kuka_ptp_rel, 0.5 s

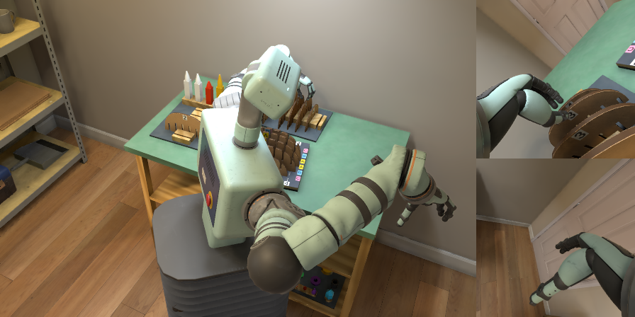R joints 61 140 -23 122 150 -78 46, 335 -351 473, 0 0 -100, 100 0 0, 81, tips 13 -10 103, 18 89 104, 3 90 105. L joints 26 69 6 45 135 -97 -49, 464 608 129, 13 -12 -98, -75 63 -18, 15, tips 13 -26 104, 18 -53 105, 3 -53 105. Torso joints 230. Base. Camera -182 -853 1190, 18 72 -67, 97 -24 0

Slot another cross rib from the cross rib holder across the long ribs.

R: PTP_REL {A1 0.07, A2 0.03, A3 -0.05, A4 0.02, A5 0.02, A6 0.00, A7 -0.02}
L: PTP_REL {A1 1.37, A2 -2.76, A3 -0.66, A4 -3.07, A5 -2.48, A6 1.27, A7 -4.02}
L: GRIP(14.5)
